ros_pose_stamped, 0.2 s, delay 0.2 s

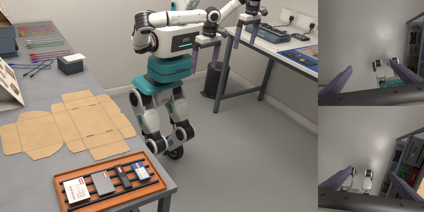R 422 -125 1098, 0 0 -100, 0 -100 0, 128. L 389 207 1151, 0 0 -100, 0 -100 0, 128. Base. Camera 1318 -1139 1708, -65 54 -54, 60 79 8
right_pose: {position: {x: 0.4221, y: -0.1250, z: 1.0976}, orientation: {x: -1.000, y: 0.000, z: -0.001, w: 0.001}}
right_gripper: {position: 0.1280}
left_pose: {position: {x: 0.3890, y: 0.2066, z: 1.1506}, orientation: {x: 1.000, y: 0.000, z: 0.001, w: 0.000}}
left_gripper: {position: 0.1280}
base: {forward: 0.0000, left: 0.0000, turn_left: 0.000}

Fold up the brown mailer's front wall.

right_pose: {position: {x: 0.4221, y: -0.1248, z: 1.0975}, orientation: {x: -1.000, y: 0.000, z: 0.000, w: 0.000}}
base: {forward: 0.1199, left: -0.0001, turn_left: -0.001}
